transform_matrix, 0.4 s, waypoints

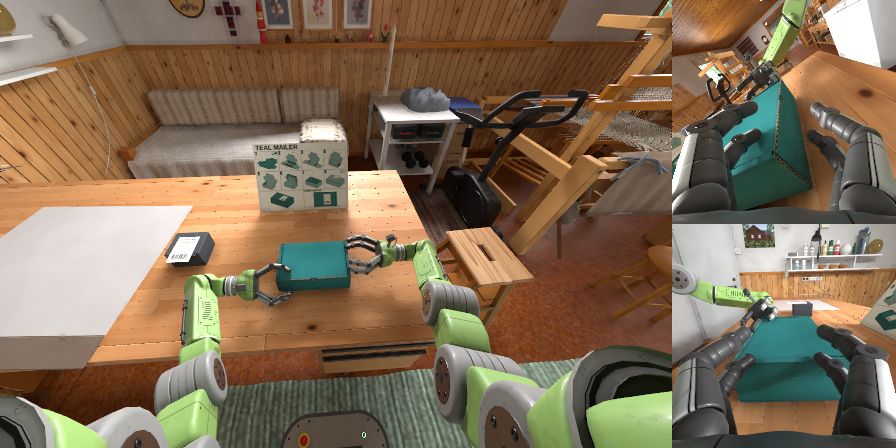R 574 -89 954, 1 100 3, 100 -1 0, 73, tips 19 -44 147, 18 45 147, -18 44 147, -18 -44 147. L 494 125 929, 7 -99 -11, -80 1 -60, 58, tips 19 37 147, 18 -37 147, -18 -35 146, -18 37 147. Base. Head -4 45. Camera 110 -5 1566, 71 -5 -71, -7 -100 0
right matrix: -0.001 1.000 0.008 0.574 -0.033 -0.008 0.999 -0.089 0.999 0.001 0.033 0.954; gripper: 0.073; thumb: 0.019 -0.044 0.147; index: 0.018 0.045 0.147; middle: -0.018 0.044 0.147; ring: -0.018 -0.044 0.147
left matrix: -0.593 -0.803 0.066 0.494 -0.126 0.011 -0.992 0.125 0.796 -0.596 -0.108 0.929; gripper: 0.058; thumb: 0.019 0.037 0.147; index: 0.018 -0.037 0.147; middle: -0.018 -0.035 0.146; ring: -0.018 0.037 0.147
base: 0.000 0.000 0.000
head: -0.069 0.785

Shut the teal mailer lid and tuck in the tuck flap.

right matrix: -0.001 1.000 0.006 0.573 0.005 -0.006 1.000 -0.091 1.000 0.001 -0.005 0.972; gripper: 0.070; thumb: 0.019 -0.042 0.147; index: 0.018 0.042 0.147; middle: -0.018 0.043 0.146; ring: -0.018 -0.042 0.147
left matrix: -0.587 -0.806 0.074 0.496 -0.135 0.007 -0.991 0.139 0.798 -0.591 -0.113 0.955; gripper: 0.036; thumb: 0.019 0.025 0.147; index: 0.018 -0.025 0.147; ring: -0.018 0.025 0.147
